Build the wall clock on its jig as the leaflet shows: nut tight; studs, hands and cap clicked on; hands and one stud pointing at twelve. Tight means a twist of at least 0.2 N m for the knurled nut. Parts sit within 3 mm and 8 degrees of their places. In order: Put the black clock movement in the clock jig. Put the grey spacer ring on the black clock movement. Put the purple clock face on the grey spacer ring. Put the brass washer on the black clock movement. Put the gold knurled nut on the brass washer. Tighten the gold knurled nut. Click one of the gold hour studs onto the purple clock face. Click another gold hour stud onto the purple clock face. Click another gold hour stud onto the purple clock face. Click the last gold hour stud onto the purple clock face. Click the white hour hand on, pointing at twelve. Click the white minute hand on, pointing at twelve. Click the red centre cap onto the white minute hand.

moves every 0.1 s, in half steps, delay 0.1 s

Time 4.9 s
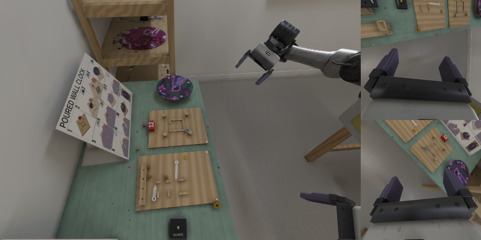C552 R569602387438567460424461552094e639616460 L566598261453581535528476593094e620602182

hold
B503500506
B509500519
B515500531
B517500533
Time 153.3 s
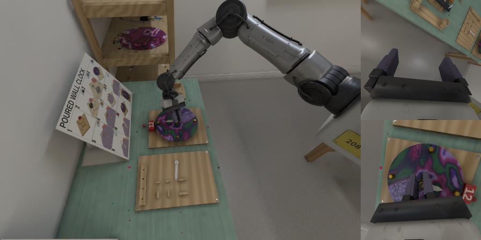C552 R501650368526582448410501456014e550562414 L601598205442581502470476592094e690604171

hold
R500512500501500503500
R500506500
R500500500
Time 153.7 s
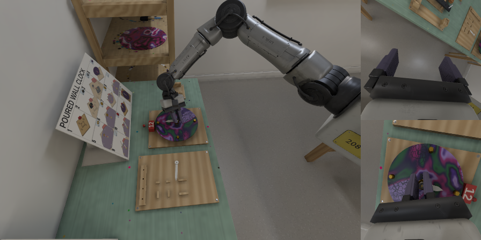C552 R501650368525582449410500456014e550562414 L601598204442581502470476592094e690604171

R500496500
hold
R500498500
hold
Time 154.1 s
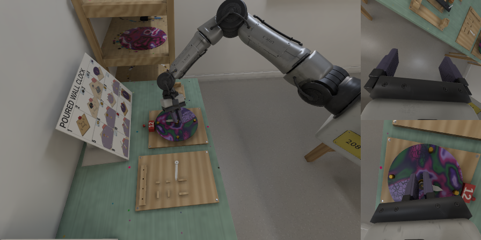C552 R501650368525582449410500456014e550561414 L601598204442581502470476592094e690604171

hold
hold
R500494500
R500488500
R500482500e501484494
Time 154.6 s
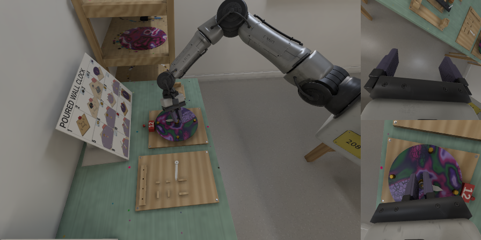C552 R501648368525582449410500456014e550560414 L601598204442581502470476592094e690604171

R500480500e501482494
R500480500e502486497
R500484500e504488498
R500492500
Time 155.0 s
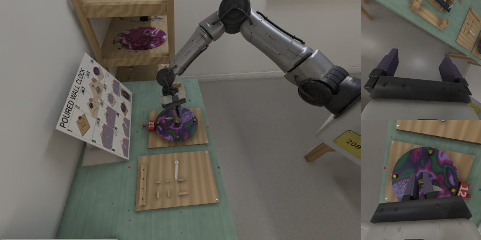C552 R501644368525582449410500456014e551557413 L601598204442581502470476592094e690604171

hold
hold
R500504500
R500508500498500499500
R500512500
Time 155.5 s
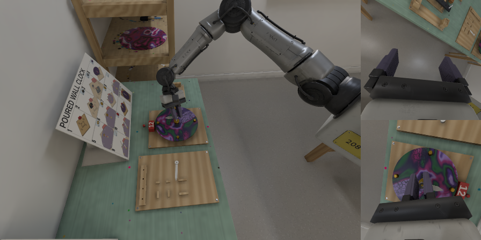C552 R501644368525582448410500456014e551557413 L601598204442581502470476592094e690604171

R500516500
R500518500
R500518500
R498516499
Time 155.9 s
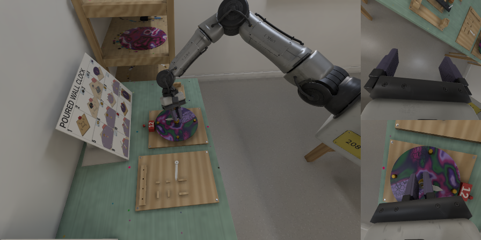C552 R501648368525582448410500456014e550560414 L601598204442581502470476592094e690604171

R498516499
R500516500
R500516500
R500520500
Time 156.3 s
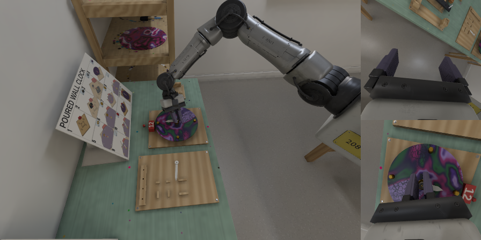C552 R501650368526581448410500456014e550562414 L601598204442581502470476592094e690604171

R500522500
hold
R500520500
R500514500
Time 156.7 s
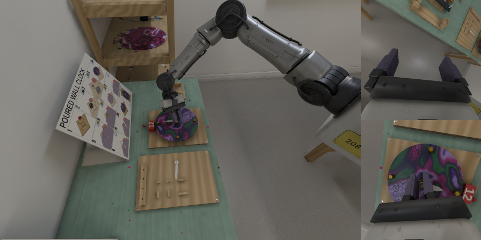C552 R501650368526581448410501456014e550562414 L601598205442581502470476592094e690604171

R500506500
R500500500
R500496500
hold
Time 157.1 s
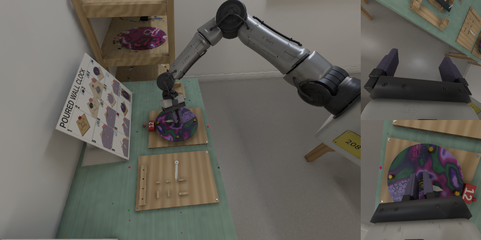C552 R501650368525582448410500456014e550562414 L601598204442581502470476592094e690604171

R500496500
hold
hold
hold
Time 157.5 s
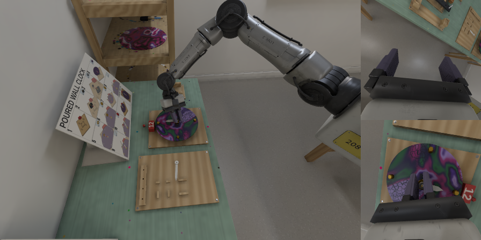C552 R501650368525582448410500456014e550562414 L601598204442581502470476592094e690604171

hold
R498500499500500500516
hold
R499500502
hold
R500500500
hold
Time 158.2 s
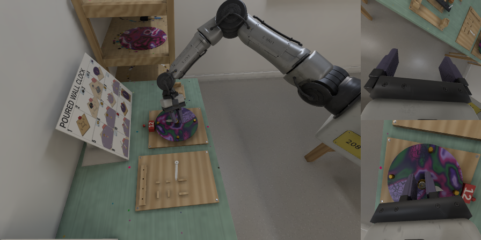C552 R501650368525582448410500456029e550562414 L601598204442581502470476592094e690604171

hold
hold
R500486500e500484493
R500470496500502500504
R499466483498510499500
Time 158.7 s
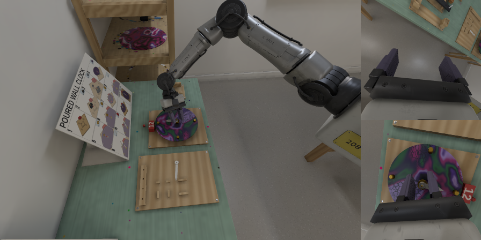C552 R501648368525582448410500456030e550559413 L601598204442581502470476592094e690604171

R499470467495518497500
R497480447490528497500
R497494428488536497500
R496508414485544498500
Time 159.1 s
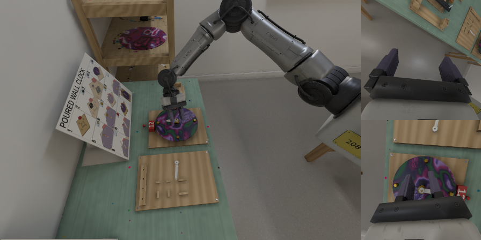C552 R501643359517579441404500472034e551556413 L601598204442581502470476592094e690604171

R494516405485550498500
R493520403484552500500e486522496
R494520405483552501500e480528490
R494518413485548502500e478534489
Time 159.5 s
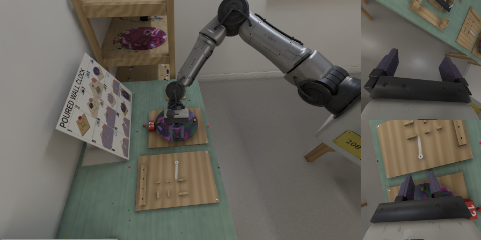C552 R500646338494571430400500509034e548561412 L601598204442581502470476592094e690604171

R493516421486544503500
R495512439489536503500
R495510457493526503500
R497506477496514502500
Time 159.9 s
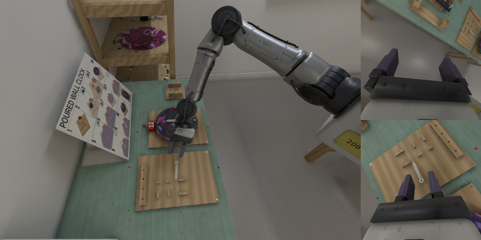C552 R499649322472564429407501538034e544568409 L601598204442581502470476592094e690604171

hold
hold
hold
R500508500
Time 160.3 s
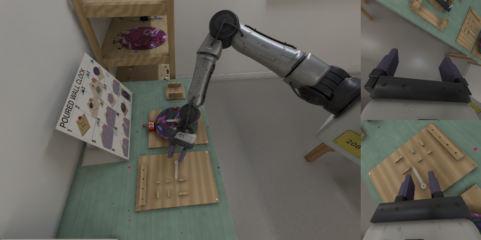C552 R499650321468563429409501541034e543569409 L601598204442581502470476592094e690604171

R500518500
R500526500499498502500
R500530500
R500532500
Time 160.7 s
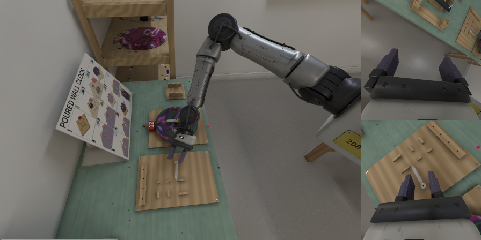C552 R499654321468563429409500541034e543574410 L601598204442581502470476592094e690604171

R500528500
R500520500
R500512500
hold
